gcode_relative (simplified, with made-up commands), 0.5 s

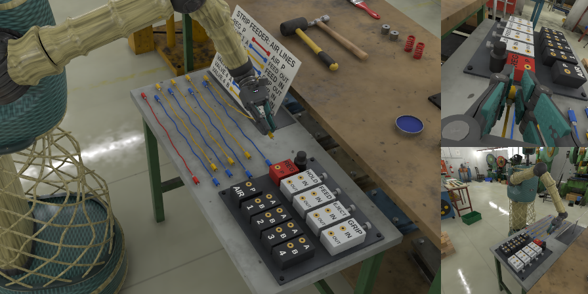R 813 -168 853, 26 -86 -44, -96 -28 -3, 14. Base. Camera 431 -1490 2052, 12 72 -69, 99 -16 0

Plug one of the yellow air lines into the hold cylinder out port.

G91 G1 X22.2 Y-59.4 Z41.9 A19.3 B3.2 C-2.5 S0.0
